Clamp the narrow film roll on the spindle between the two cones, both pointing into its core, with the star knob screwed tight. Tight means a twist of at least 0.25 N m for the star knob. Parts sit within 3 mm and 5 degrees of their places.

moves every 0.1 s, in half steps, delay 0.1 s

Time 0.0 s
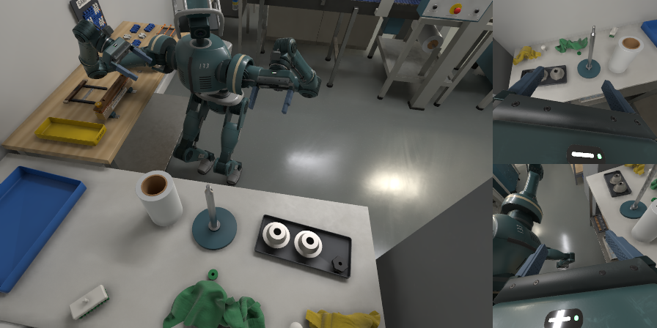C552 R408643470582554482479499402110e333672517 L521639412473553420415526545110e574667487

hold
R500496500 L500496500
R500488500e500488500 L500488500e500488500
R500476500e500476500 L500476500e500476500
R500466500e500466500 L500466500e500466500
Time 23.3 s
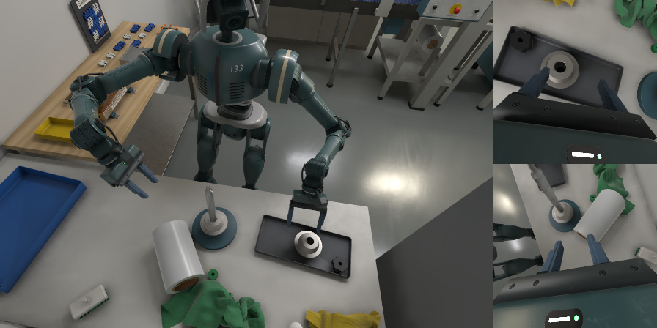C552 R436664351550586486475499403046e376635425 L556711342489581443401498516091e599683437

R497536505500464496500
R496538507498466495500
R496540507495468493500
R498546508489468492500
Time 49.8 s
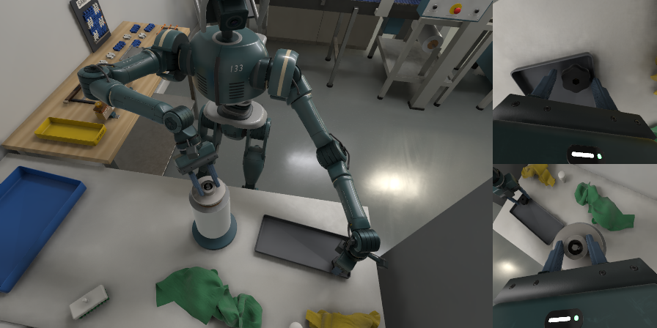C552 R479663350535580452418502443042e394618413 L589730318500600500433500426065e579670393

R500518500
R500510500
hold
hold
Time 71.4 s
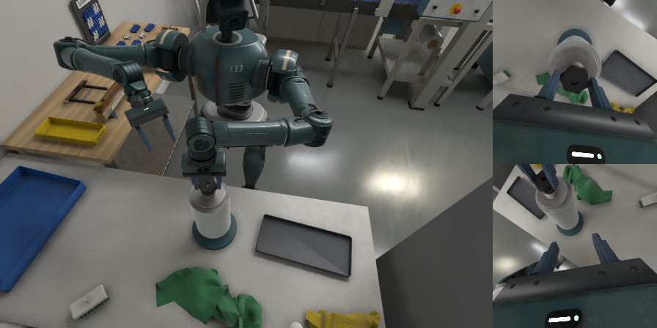C552 R442650381535580451418502443064e361617450 L477660351501600500600499495053e548618373

L501498498500608500500
L501498498500610500500
L501498498500602500500
L500498500500564500500
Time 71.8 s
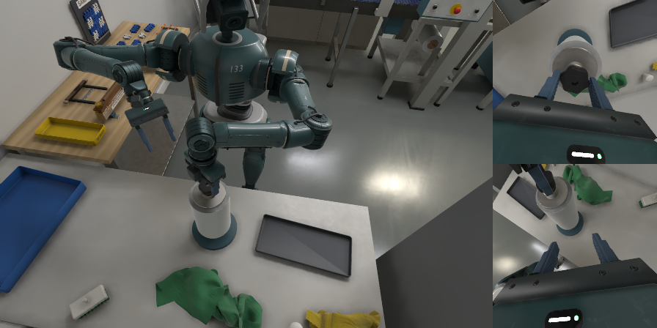C552 R442650381535580451418502443064e361617450 L477660351501600500557499418053e547621373

hold
hold
hold
L500498500500454500511
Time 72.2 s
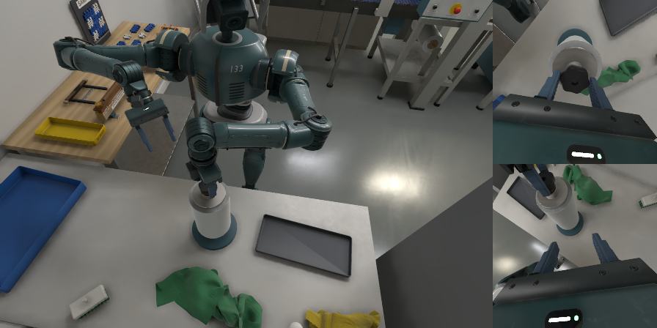C552 R442650381535580451418502443064e361617450 L477660351501600500549499413053e547621373

L500498500500408500500e505488503
L500500500502392501500
L500502500502392501500
L500500500500392500500
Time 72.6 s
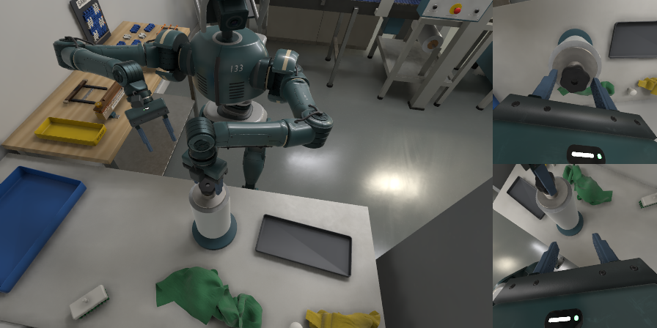C552 R442650381535580451418502443064e361617450 L477660351500600500592500460064e548619373

L500500500500392500500
L500500500501392498500
L500500500501390498500
L500500500500390500500e501486503
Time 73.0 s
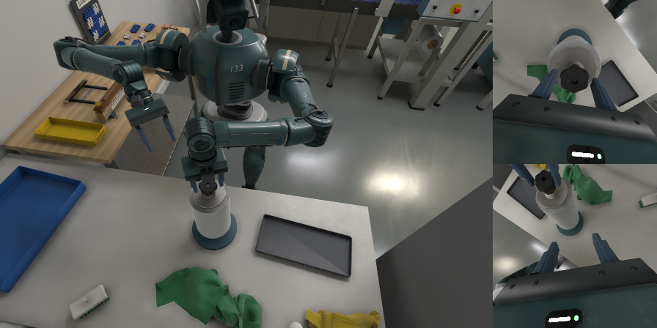C552 R442650381535580451418502443064e361617450 L477660351501600500587499550064e548618373

L500500500500392500500
L500500500500392500500
L500502500500392500500
L500500500500392500500
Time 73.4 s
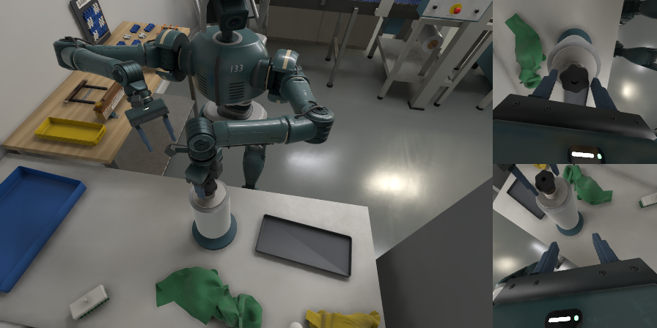C552 R442650381535580451418502443064e361617450 L477660351501600500532500595064e548616374

L500498500500390500500
L499500502500390500500
L499500502500392500500e504486505
L500500500500392500500
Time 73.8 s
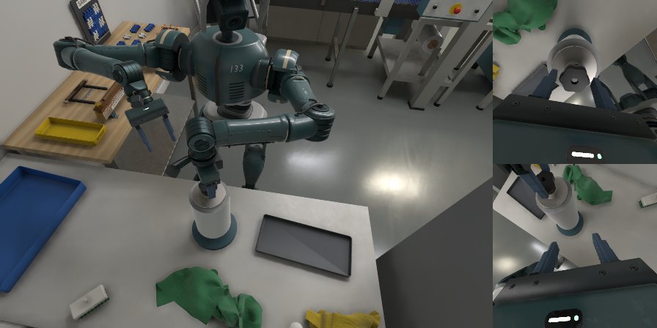C552 R442650381535580451418502443064e361617450 L477660351500600500452500588064e548614374

L501500498500390500500
L500500500502390501500
L500500500503392499500
L500500500501392498500e497482505
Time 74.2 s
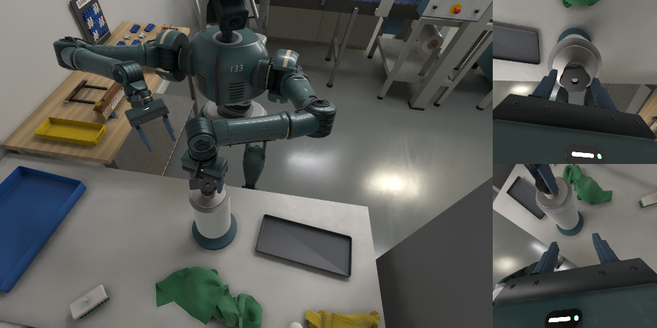C552 R442650381535580451418502443064e361617450 L477660351500600500403500524064e548612375

L499500502500392500500
L499500502500390500500
L500500500501390498500
L500500500501392498500
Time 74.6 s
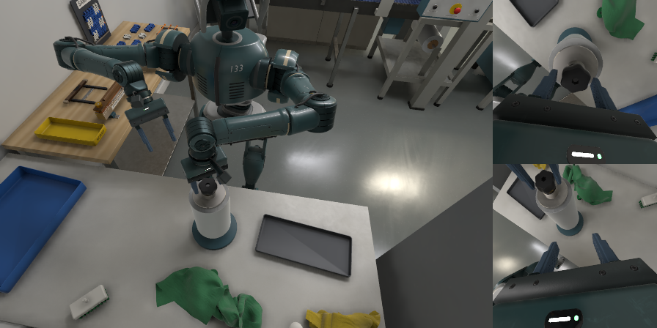C552 R442650381535580451418502443064e361617450 L477660351500600500417500444064e548608376

L500500500500392500500
L500500500500392500500
L500500500501400498500
L500500500501436498500
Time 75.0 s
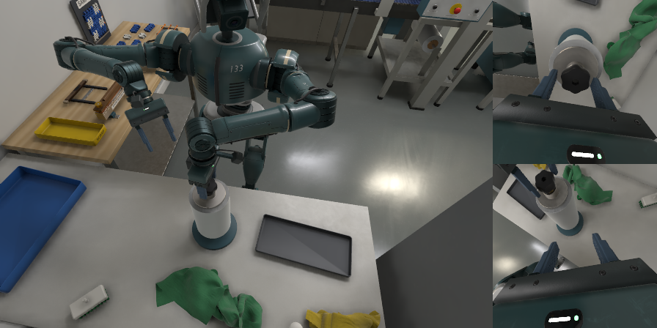C552 R442650381535580451418502443064e361617450 L477660351500600500483500401064e548606377

hold
L500500500
Le501494503
hold
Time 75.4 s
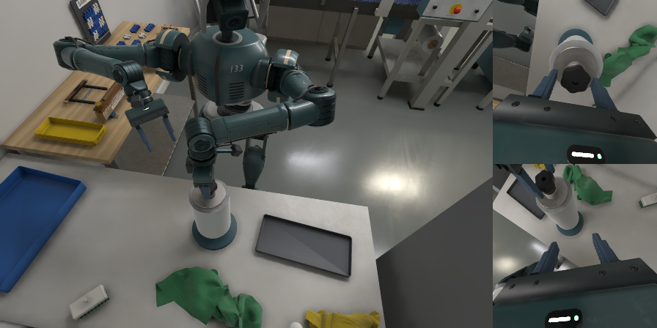C552 R442650381535580451418502443064e361617450 L477660351501600500502500400064e547604378

L500500500500500500500
L500500500500508500460
L500500500500546500460
L500500500499586502460
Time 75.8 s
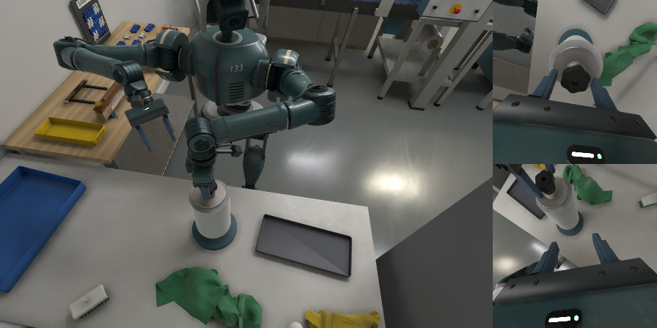C552 R442650381535580451418502443064e361617450 L477660351501600500487500401064e547604377

L500500500499604502500
L500500500500608500460
L500500500500610500460
L502500501500608500490
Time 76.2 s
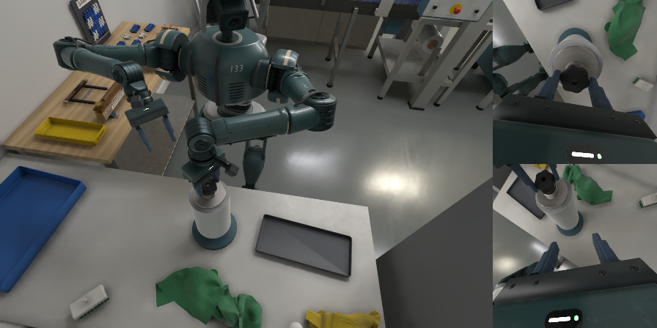C552 R442650381535580451418502443064e361617450 L477660351500600500426500433053e548607376

L502500501500608500490
L502500501500608500490e501508498
L500500500500610500500
L500500500499610502500
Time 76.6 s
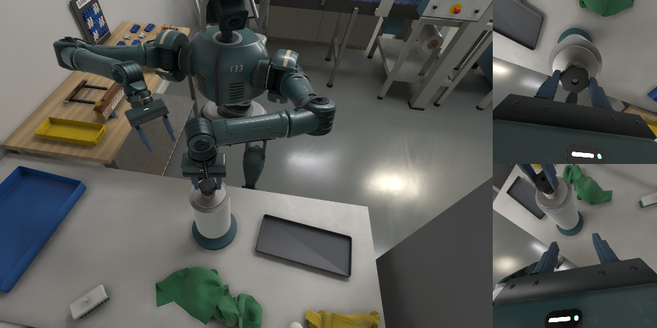C552 R442650381535580451418502443064e361617450 L477660351501600500400501509053e548610376

L500500500499610502500
L500500500499608502500
L500500500499608502500
L500500500499608502500
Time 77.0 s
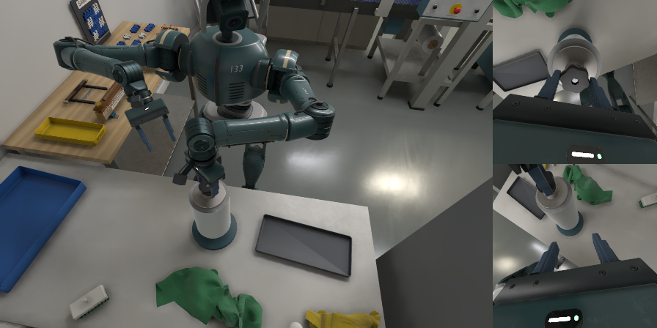C552 R442650381535580451418502443064e361617450 L477660351501600500439501579053e548613375

L500500500499610502500
L500500500501608503500e503504499
L500498500499608502500
L500498500500610500500
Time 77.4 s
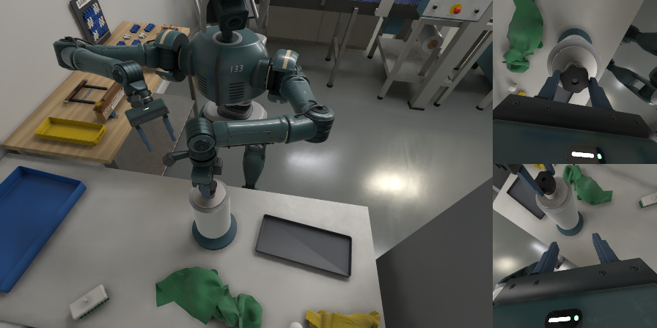C552 R442650381535580451418502443064e361617450 L477660351500600500517500599053e548615374

L500498500500610500500
L500498500499608502500
L502498501499608502500
L502498501499608502500
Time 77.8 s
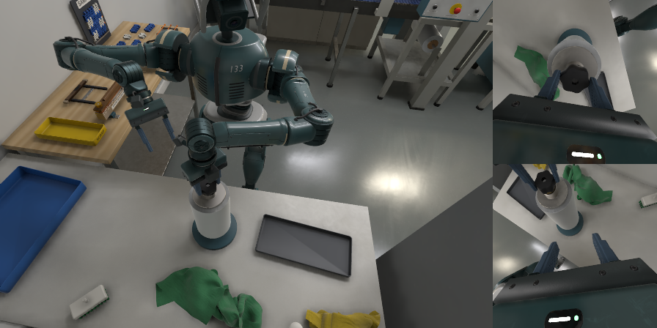C552 R442650381535580451418502443064e361617450 L477660351501600500584499554053e548618374

L502498501499608502500
L502498501499610502500
L502498501499610502500
L502498501499608502500e504500500
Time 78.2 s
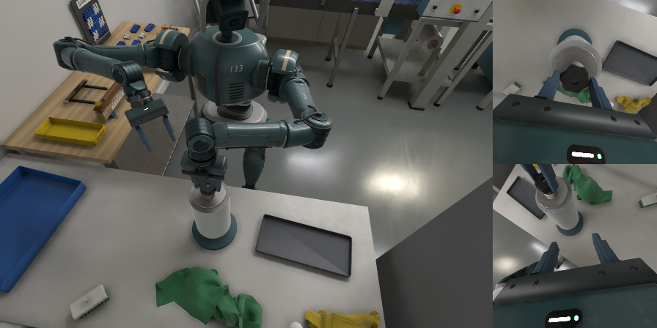C552 R442650381535580451418502443064e361617450 L477660351501600500597499475053e547620373

L502498501501608503500
L502498501502602501500
L502498501502564501500
hold
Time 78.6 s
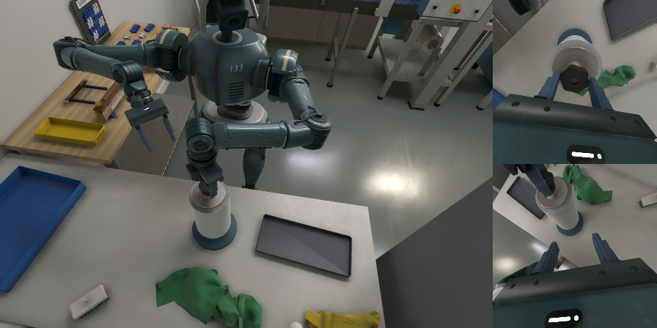C552 R442650381535580451418502443064e361617450 L477660351501600500553499415053e547621373

hold
hold
L502498501502456501511
L502498501502412501500
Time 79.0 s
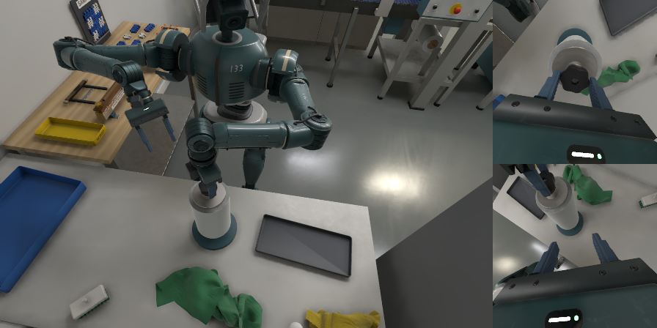C552 R442650381535580451418502443064e361617450 L477660351501600500553499415053e547621373

L502498501502394501500
L502498501502392501500
L502498501502392501500
L502498501502392501500
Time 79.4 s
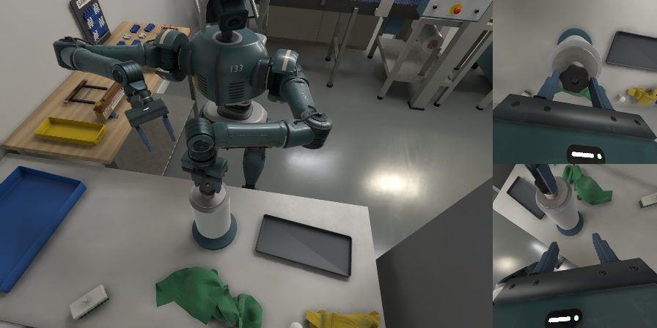C552 R442650381535580451418502443064e361617450 L477660351501600500597499477059e547620373

L500500500500394500500e501486503
L500502500500396500500
L499500502500396500500
L500500500500396500500
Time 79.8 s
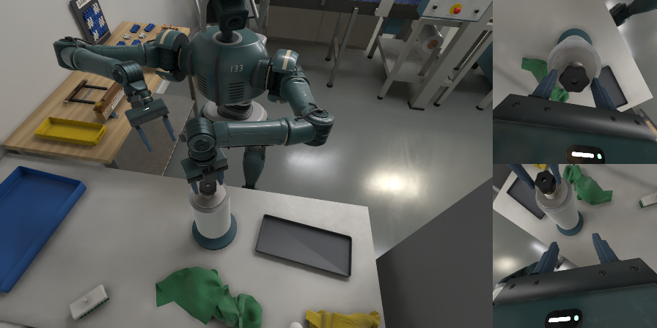C552 R442650381535580451418502443064e361617450 L477660351501600500584500554064e548618374

L500500500502396501500
L500500500502396501500
L500500500500394500500
L500500500500394500500e501486503
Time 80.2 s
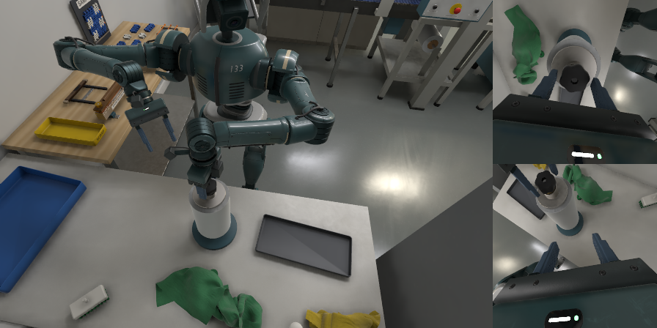C552 R442650381535580451418502443064e361617450 L477660351500600500511500599064e548616374

L500500500500396500500
L500500500501396498500
L500502500501396498500
L498500499500396500500
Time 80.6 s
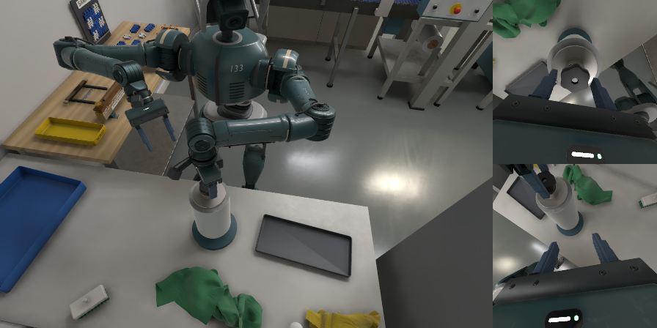C552 R442650381535580451418502443064e361617450 L477660351501600500445500583064e548614374

L499500502500396500500
L499500502500402500500
L500500500500440500500e498486504
L500500500500480500500
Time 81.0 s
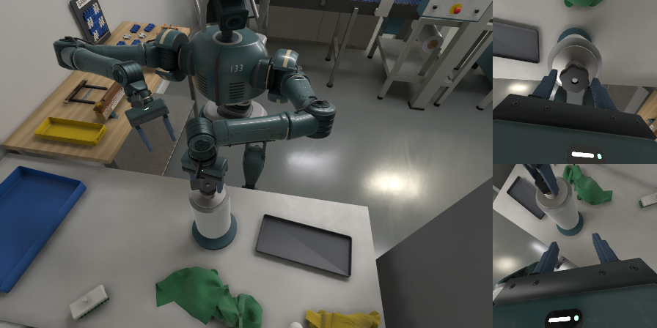C552 R442650381535580451418502443064e361617450 L477660351500600500403500525064e548612375

hold
hold
L500500500500500500460
L500500500500500500460
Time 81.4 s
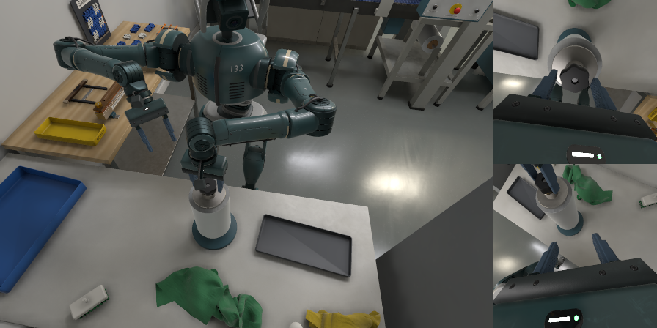C552 R442650381535580451418502443064e361617450 L477660351500600500402500522064e548611375

L500500500500500500460
L500500500500500500460
L500500500500508500490
L500500500500542500490
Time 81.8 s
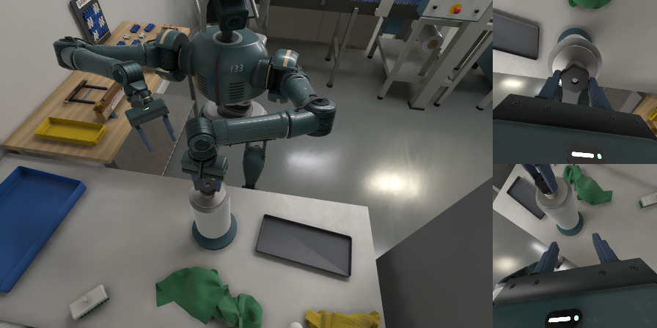C552 R442650381535580451418502443064e361617450 L477660351500600500403500522052e548611375

L500500500500580500490
L500500500500596500500
L500500500500598500500
L500500500500600500500
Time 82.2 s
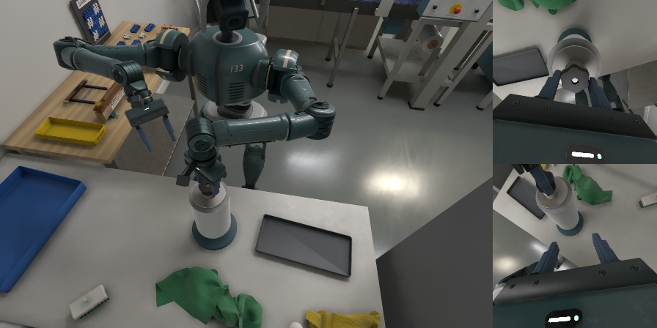C552 R442650381535580451418502443064e361617450 L477660351500600500431500573052e548613375

L500500500500600500500
L500500500500600500500
L500500500499600502500
L499500502499600502500
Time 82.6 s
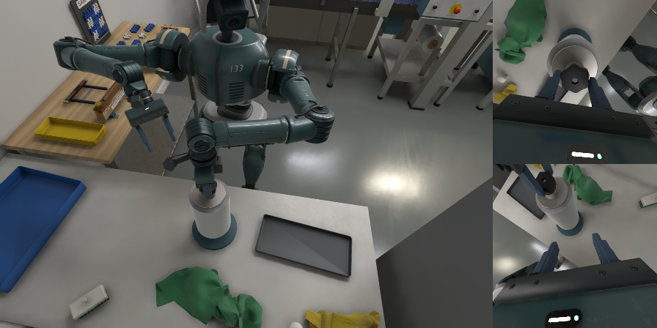C552 R442650381535580451418502443064e361617450 L477660351501600500500500600052e548616374

L499500502499600502500e498500499
L499500502499600502500
L499500502499598502500
L499500502499600502500
